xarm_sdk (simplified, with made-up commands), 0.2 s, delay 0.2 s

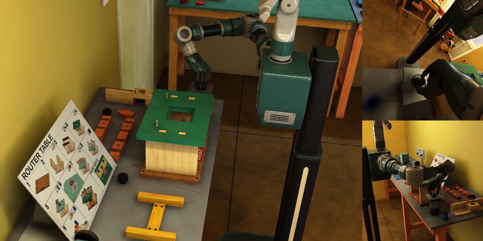R 343 -310 161, 0 0 -100, -84 55 0, 13, tips 15 28 125, 15 67 125, 6 43 74, -10 40 66, -21 39 60. Base. Camera 169 1534 1172, 11 -83 -55, -99 -16 3
arm.set_servo_cartesian([343.0, -309.7, 160.7, -179.9, 0.1, -123.2])
arm.set_gripper_position(115)
arm.move_thumb(15.1, 27.5, 124.6)
arm.move_index(15.4, 67.4, 125.1)
arm.move_middle(6.2, 43.5, 74.1)
arm.move_ring(-9.9, 40.0, 66.3)
arm.move_little(-20.9, 39.0, 59.6)
base.move(0.0, 0.0, 0.0)

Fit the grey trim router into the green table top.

arm.set_servo_cartesian([343.1, -309.6, 160.9, -179.9, 0.1, -123.2])
arm.set_gripper_position(19)
arm.move_thumb(15.1, 34.7, 124.6)
arm.move_index(15.5, 61.1, 125.1)
arm.move_middle(6.2, 43.4, 74.2)
arm.move_ring(-9.9, 40.1, 66.5)
arm.move_little(-20.6, 39.1, 59.7)
base.move(0.0, -0.1, 0.0)
